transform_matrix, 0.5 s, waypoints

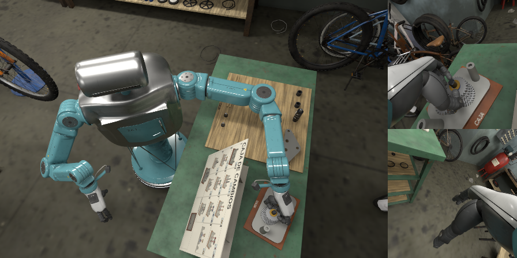R 425 -226 17, -10 0 -100, 100 0 -10, 96, tips 15 -12 123, 21 106 124, 4 106 125. L 658 421 93, 5 -22 -97, -93 -37 3, 18, tips 17 -24 106, 17 -70 108, 7 -44 73. Base. Camera 741 138 1026, -49 8 -87, 26 96 -6
right matrix: 0.000 0.995 -0.097 0.425 1.000 0.000 0.000 -0.226 0.000 -0.097 -0.995 0.017; gripper: 0.096; thumb: 0.015 -0.012 0.123; index: 0.021 0.106 0.124; middle: 0.004 0.106 0.125
left matrix: 0.364 -0.930 0.054 0.658 -0.905 -0.366 -0.218 0.421 0.223 0.030 -0.974 0.093; gripper: 0.018; thumb: 0.017 -0.024 0.106; index: 0.017 -0.070 0.108; middle: 0.007 -0.044 0.073
base: 0.000 0.000 0.000

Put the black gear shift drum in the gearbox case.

right matrix: 0.000 0.995 -0.095 0.425 1.000 0.000 0.001 -0.226 0.001 -0.095 -0.995 0.017
left matrix: 0.401 -0.914 0.062 0.625 -0.893 -0.405 -0.197 0.448 0.205 0.024 -0.978 0.140; gripper: 0.014; thumb: 0.017 -0.026 0.106; index: 0.018 -0.067 0.107; middle: 0.007 -0.044 0.074
